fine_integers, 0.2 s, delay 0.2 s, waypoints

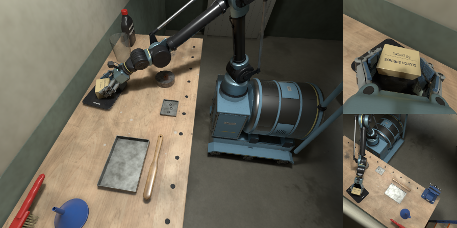R 1011 391 55, 78 28 -55, 33 -94 -1, 99. Camera 528 1043 735, 11 -60 -79, -99 -16 -2
101114,39074,5480,-25984,-4342,-13882,9879

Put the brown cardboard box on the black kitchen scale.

101084,39097,5536,-26032,-4218,-13930,11987
